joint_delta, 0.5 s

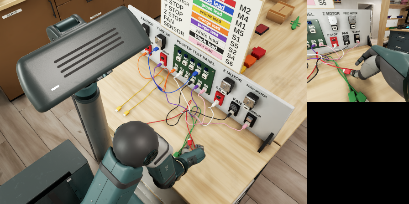R joints -92 29 141 -53 55, 9 501 39, -51 55 -67, 63 76 14, 11, tips 15 28 125, 15 65 126, 7 43 74. Torso joints 612. Base. Camera 296 27 1009, -45 42 -78, 69 73 -1

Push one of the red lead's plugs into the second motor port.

R484600488303468497t500502500i500498500m500500500 B500500500
